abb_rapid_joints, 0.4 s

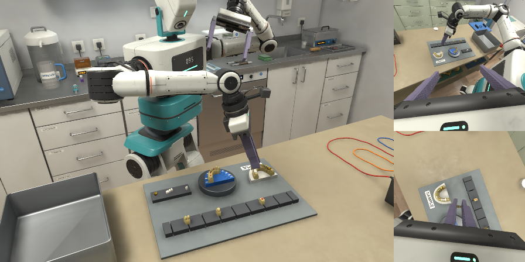R joints 113 52 -110 102 -84 68 24, 538 -233 112, 30 13 -94, 41 -91 0, 14. L joints 89 44 -29 132 -64 89 49, 280 57 347, 20 -71 -68, -79 -53 31, 128. Torso joints 355. Camera 812 -907 594, -51 72 -46, 83 56 -4
T_ROB_R: MoveAbsJ [113.5,51.9,-110.4,102.0,-84.4,67.9,24.4], vmax, fine, tool0;
T_ROB_R: g_MoveTo 14.2;
T_ROB_L: MoveAbsJ [89.5,44.3,-28.9,131.8,-63.7,88.6,49.4], vmax, fine, tool0;
T_ROB_L: g_MoveTo 128.0;
Set_torso [354.6];

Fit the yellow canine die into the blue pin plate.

T_ROB_R: MoveAbsJ [119.4,59.2,-114.2,120.6,-92.9,71.8,53.7], vmax, fine, tool0;
T_ROB_R: g_MoveTo 8.4;
T_ROB_L: MoveAbsJ [89.5,44.3,-29.0,131.9,-63.9,88.6,49.4], vmax, fine, tool0;
